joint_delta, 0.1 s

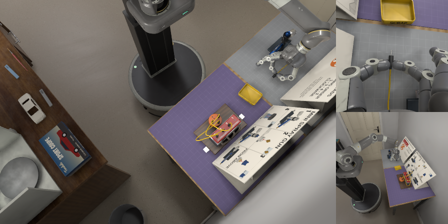R joints -53 79 -35 47 -141 -98 55, 622 315 37, -2 -56 -83, -99 -13 11, 4, tips 0 -17 159, 30 94 176, 0 10 161, -30 95 176. Torso joints 841. Base. Camera 903 -377 1388, -30 10 -95, 56 82 -9

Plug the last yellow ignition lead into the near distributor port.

R499494498507499502496496t500509494i500500500m500487493r500499500
